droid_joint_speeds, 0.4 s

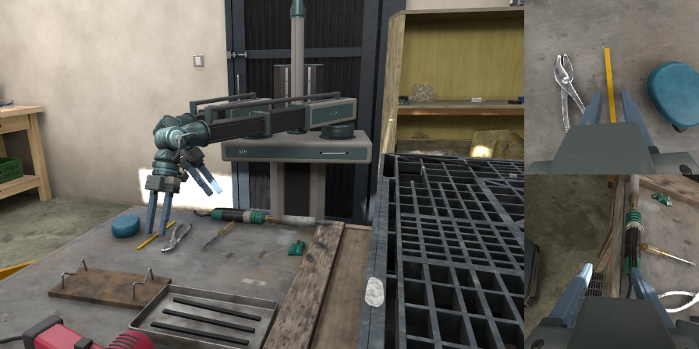R joints 22 43 76 45 -89 -108, 600 -211 65, 28 65 -71, 96 -16 23, 56. L joints -36 175 209 -11 -67 28, 782 -316 18, 42 -8 -90, -19 -98 0, 28. Torso joints 545. Camera 1628 82 421, -95 -14 -28, -14 99 -2

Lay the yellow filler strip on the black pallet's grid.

[0.00, 0.000, 0.000, 0.00, 0.00, 0.00, 0.30, 0.01, 0.010, 0.010, 0.07, -0.08, -0.03, 0.66, 0.000]
